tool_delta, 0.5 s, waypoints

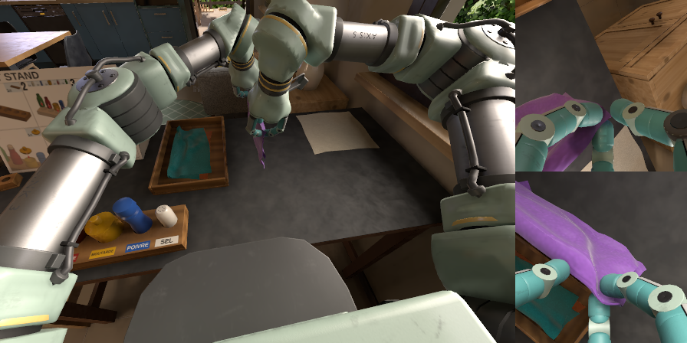R 12 295 402, -12 94 33, 14 34 -93, 20, tips 0 -37 147, 8 3 146, -8 3 146. L -32 293 622, 4 81 59, -23 -57 79, 7, tips 0 17 147, 8 -3 146, -8 -3 146. Base. Head -10 48. Camera 478, 0 75 66, 100 0 0

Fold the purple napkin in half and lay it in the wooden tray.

R501506510500500500485t500500500i496500499m504499498 L501491509502500500493t500500499i497501498m504500498 B500500500 E500500
